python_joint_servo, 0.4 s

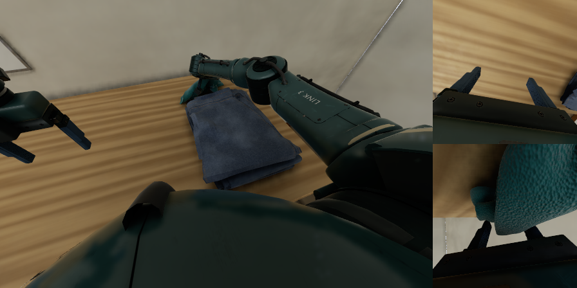R joints 86 6 -113 30 51 -54 -98, 780 -247 879, 69 -45 -57, 55 84 -1, 62. L joints 118 57 -105 116 108 -92 56, 393 239 982, 0 0 -100, -2 -100 0, 100. Torso joints 317. Base. Head -20 52. Camera 100 -26 1238, 58 -21 -79, -34 -94 0
right.servo_j([1.509, 0.109, -1.964, 0.521, 0.891, -0.935, -1.715])
right.gripper.move(0.062)
left.servo_j([2.066, 0.999, -1.831, 2.024, 1.878, -1.607, 0.979])
left.gripper.move(0.100)
torso.move(0.317)
base.move(0.000, 0.000, 0.000)
head.move(-0.350, 0.907)

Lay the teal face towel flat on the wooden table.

right.servo_j([1.510, 0.114, -1.965, 0.529, 0.888, -0.937, -1.710])
right.gripper.move(0.024)
